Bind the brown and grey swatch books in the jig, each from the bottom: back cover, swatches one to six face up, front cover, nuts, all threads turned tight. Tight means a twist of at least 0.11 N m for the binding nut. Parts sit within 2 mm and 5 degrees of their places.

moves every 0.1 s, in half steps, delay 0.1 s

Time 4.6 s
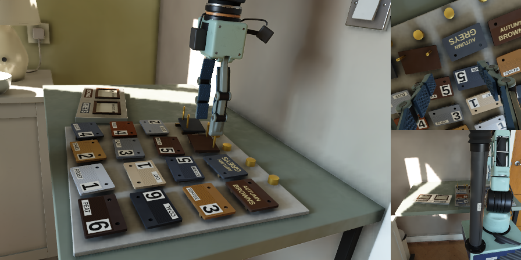C522 R514550401500600500528500404076e435452366

R521518590500510500500
R514522566502506499500
R509522542
R504512517
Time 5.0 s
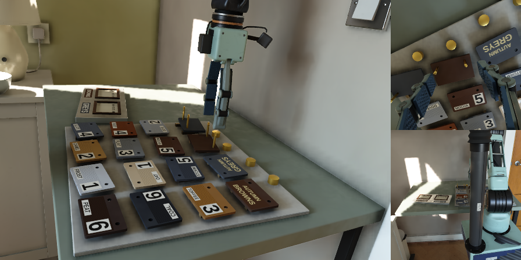C522 R517555418500600499521499402076e443459375

hold
hold
hold
hold
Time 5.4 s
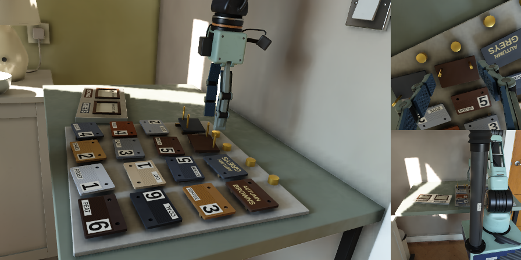C522 R518556419500600500522500402076e444460376

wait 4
R498508501
R498518501
R498532501
R500540500
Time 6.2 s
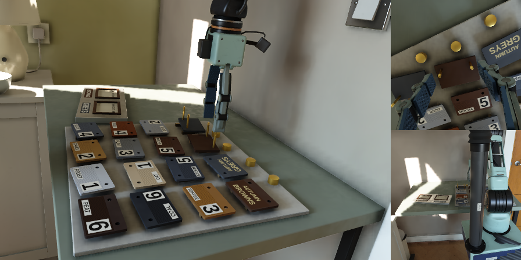C522 R517557419500600500522500402076e444460377

R500538500
R500526500
R500512500
hold
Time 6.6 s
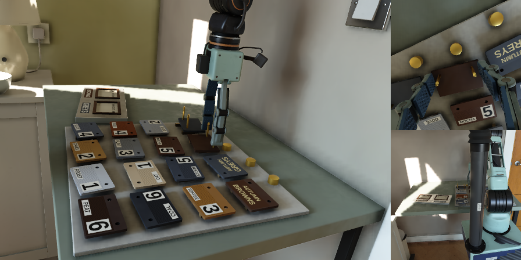C522 R517565419500600500522500402076e446462377

hold
R500500500500502500482
hold
R498500501500500500500
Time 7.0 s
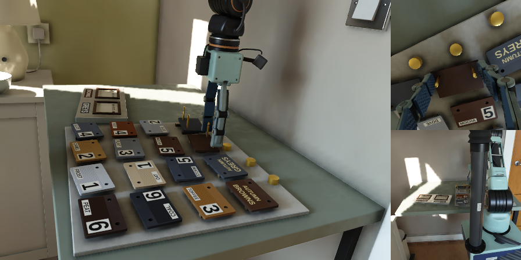C522 R518565419500600500521500402066e446462378

hold
hold
R500500500
R500496500500500500493
R500480500500500500504
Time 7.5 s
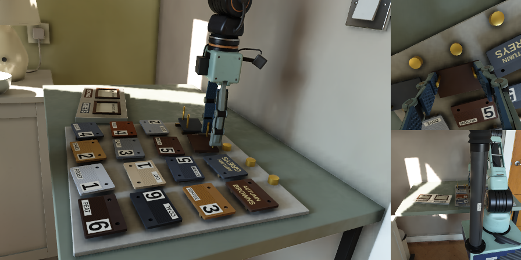C522 R517565419500600500521500402063e446462378

R498460501
R491438511
R478430524
R455450546
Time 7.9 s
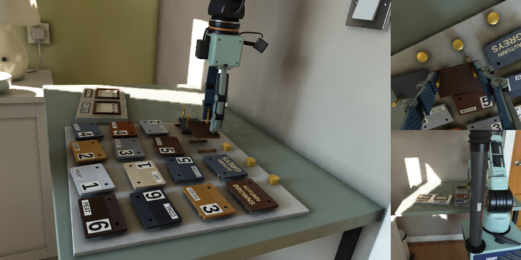C522 R516555421500600500521500402063e444460377

R437478564
R429494574
R429500574
R427500575501498502500
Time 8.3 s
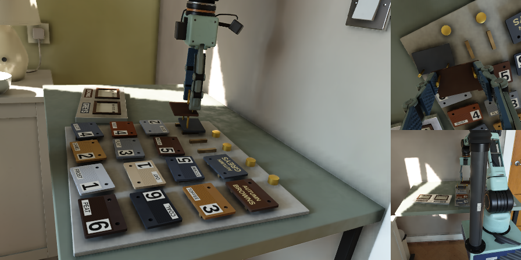C522 R501550437501600500521500402063e435456382

R426500576
R428500576
R430500572
R430500572
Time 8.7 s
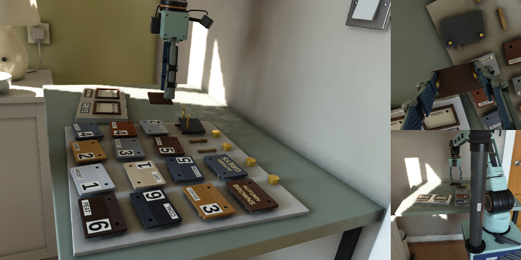C522 R487550452500600500522500402063e431455387

R429500574500498500500
R428500576
R428500576
R429500574
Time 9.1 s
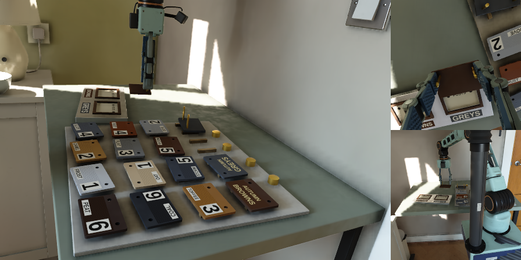C522 R471550469500600500523500403063e427457394

R427502575e488520539
R428504576e489524543
R430510575
R432520571
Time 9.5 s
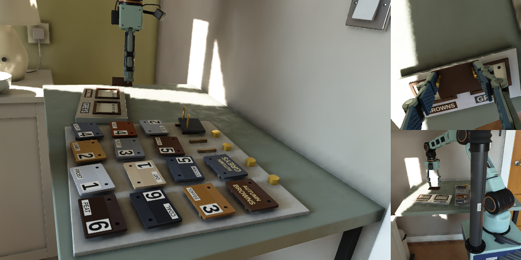C522 R453552488500600500523500403063e423463407

R439530565
R458536543501498502500
R478536524
R492524509
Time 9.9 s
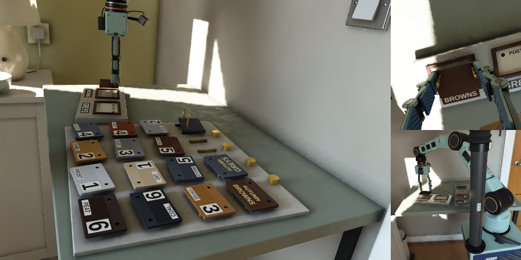C522 R444558497500600499523499403063e421468414

R498512501
R500504497
R502504499
hold
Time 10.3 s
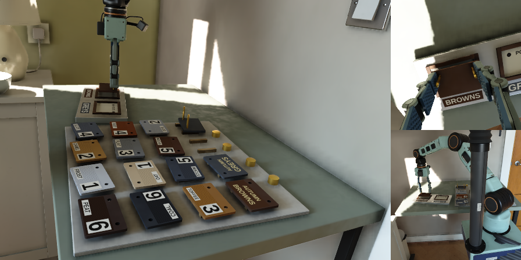C522 R444561498499600500523500403063e421469415

R500502500
hold
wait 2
R498508504
R495514507502500499500
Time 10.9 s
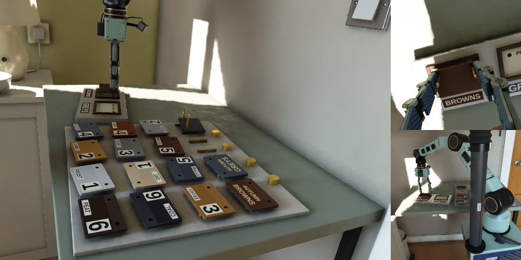C522 R444561498499600500523500403063e421469415

R495514507
hold
hold
hold
hold
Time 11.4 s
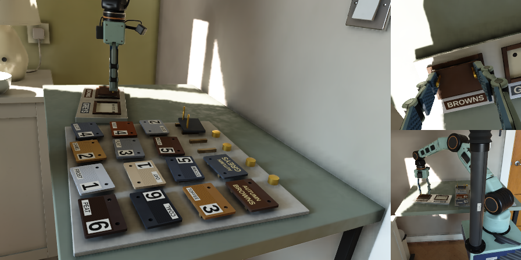C522 R443564499500600501523501403063e421470416

R500502500499500498500
hold
R500506500
R502508499
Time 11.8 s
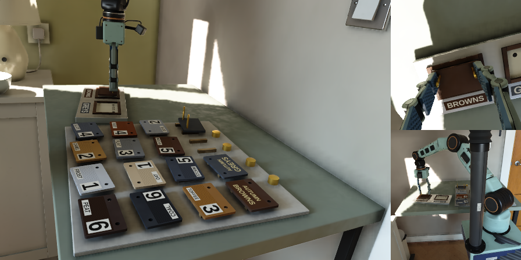C522 R443564499501600500523500403063e420470416

R502508499
R500506500501500502500
R500504500
hold
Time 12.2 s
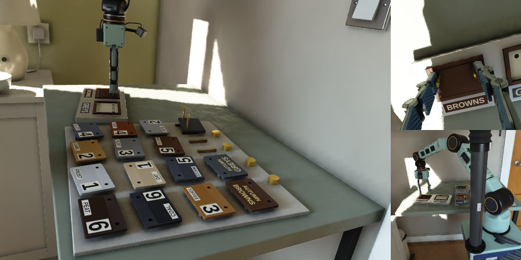C522 R443565499500600501523501403063e421471416

hold
hold
R500502500500500500512
hold
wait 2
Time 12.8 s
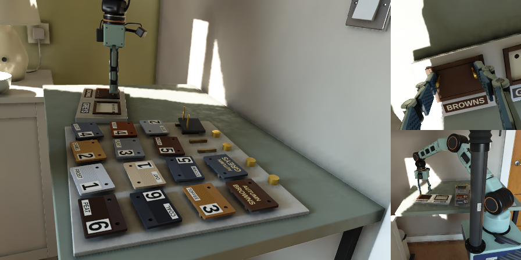C522 R443566499500600501523500403075e421471416

R500496500
R500482500
R500468500
R500458500
